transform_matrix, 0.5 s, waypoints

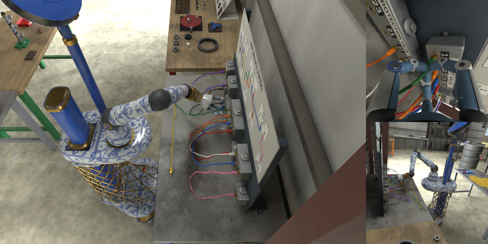R 646 148 205, 88 -19 -43, 23 -64 74, 7, tips 0 -8 133, 12 6 132, -11 6 134. Base. Camera 475 -745 1305, -4 59 -81, 100 3 -3
matrix: 0.412 0.225 0.883 0.646 0.748 -0.637 -0.187 0.148 0.520 0.738 -0.431 0.205; gripper: 0.007; thumb: 0.000 -0.008 0.133; index: 0.012 0.006 0.132; middle: -0.011 0.006 0.134
base: 0.000 0.000 0.000

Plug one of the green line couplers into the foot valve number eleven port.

matrix: 0.413 0.226 0.882 0.654 0.748 -0.637 -0.187 0.148 0.520 0.737 -0.432 0.209; gripper: 0.000; thumb: 0.000 -0.004 0.130; index: 0.006 0.004 0.129; middle: -0.003 0.001 0.129
